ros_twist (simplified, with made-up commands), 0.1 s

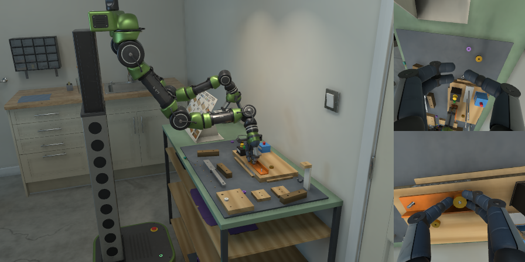R 623 -349 56, 0 0 -100, 1 100 0, 19, tips 0 -20 144, 12 13 146, -12 19 147. L 646 15 179, -15 0 -99, 99 1 -15, 15, tips 0 16 130, 12 -15 131, -12 -16 130. Base. Camera -39 -1781 778, 24 91 -34, 96 -27 -3

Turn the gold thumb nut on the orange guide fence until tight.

right_twist: {linear: {x: 0.000, y: 0.000, z: 0.000}, angular: {x: 0.01, y: 0.01, z: 0.19}}
right_gripper: {position: 0.020}
right_thumb: {thumb_x: 0.000, thumb_y: 0.000, thumb_z: 0.000}
right_index: {index_x: 0.000, index_y: 0.000, index_z: 0.000}
right_middle: {middle_x: 0.000, middle_y: 0.000, middle_z: 0.000}
left_twist: {linear: {x: 0.000, y: 0.000, z: 0.000}, angular: {x: 0.00, y: 0.00, z: 0.00}}
left_gripper: {position: 0.015}
left_thumb: {thumb_x: 0.000, thumb_y: 0.000, thumb_z: 0.000}
left_index: {index_x: 0.000, index_y: 0.000, index_z: 0.000}
left_middle: {middle_x: 0.000, middle_y: 0.000, middle_z: 0.000}
cmd_vel: {linear: {x: 0.000, y: 0.000}, angular: {z: 0.00}}
